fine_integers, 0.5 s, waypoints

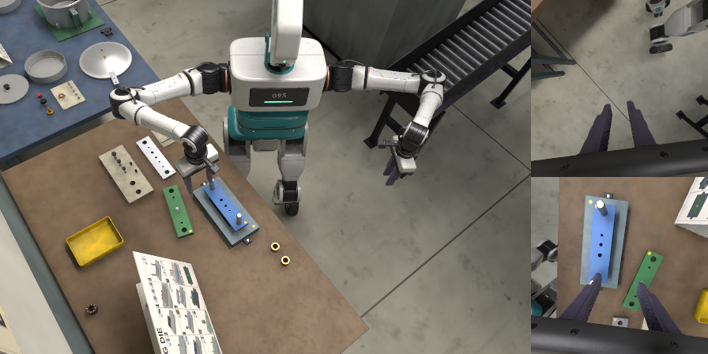R 400 -279 182, 0 0 -100, 52 -85 0, 67. L 400 381 182, 0 0 -100, -100 -1 0, 29. Base. Camera 1135 -208 1453, -51 10 -86, 8 99 7
39995,-27949,18236,30223,8507,23,6694,40042,38054,18161,-22271,22137,-40,2926,0,0,0

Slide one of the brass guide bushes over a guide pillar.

40000,-28004,18215,30183,8638,155,6694,40165,37881,18165,-22356,22050,-27,2926,117,-12,-2129
